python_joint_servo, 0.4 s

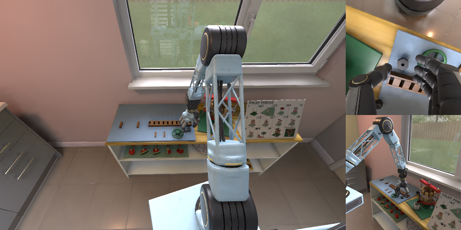R joints 15 43 3 113 -5 24 -100, 642 -134 65, 0 0 -100, -2 100 0, 58, tips 0 -42 176, 30 39 178, 0 39 178, -30 39 178. Torso joints 507. Camera 17 181 919, 66 -19 -72, -28 -96 0
arm.servo_j([0.267, 0.744, 0.049, 1.978, -0.082, 0.422, -1.742])
arm.gripper.move(0.058)
arm.move_thumb(0.000, -0.042, 0.176)
arm.move_index(0.030, 0.039, 0.178)
arm.move_middle(0.000, 0.039, 0.178)
arm.move_ring(-0.030, 0.039, 0.178)
torso.move(0.507)

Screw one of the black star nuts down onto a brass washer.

arm.servo_j([0.270, 0.759, 0.050, 1.972, -0.083, 0.415, -1.742])
arm.gripper.move(0.050)
arm.move_thumb(0.000, -0.037, 0.176)
arm.move_index(0.030, 0.034, 0.178)
arm.move_middle(0.000, 0.034, 0.178)
arm.move_ring(-0.030, 0.034, 0.178)
